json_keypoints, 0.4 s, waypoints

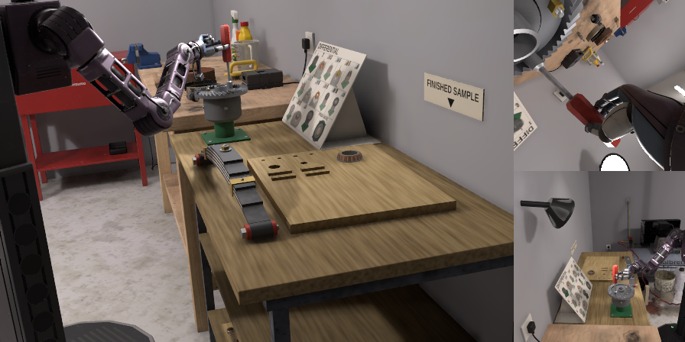R 647 -72 294, 93 -34 12, 34 94 -3, 21, tips 17 23 104, 22 57 106, 4 57 107, -9 37 47, -18 35 42. Base. Camera -660 -1612 514, 64 70 -31, 72 -69 -7
{"arm": {"points": [534.8, -32.1, 278.8, 639.8, -91.5, 294.3, 653.8, -53.1, 293.1], "thumb": [17.4, 23.3, 104.2], "index": [21.6, 56.9, 106.4], "middle": [3.6, 56.6, 106.9], "ring": [-8.7, 36.5, 46.8], "little": [-18.2, 35.5, 42.4]}, "base": [0.0, 0.0, 0.000]}

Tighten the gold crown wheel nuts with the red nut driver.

{"arm": {"points": [533.5, -35.2, 291.0, 642.6, -84.5, 306.6, 650.7, -59.8, 306.2], "thumb": [18.0, 52.7, 91.0], "index": [18.9, 40.7, 101.5], "middle": [3.9, 45.0, 102.1], "ring": [-8.8, 36.6, 46.6], "little": [-17.8, 35.6, 42.3]}, "base": [-0.1, -0.2, 0.000]}
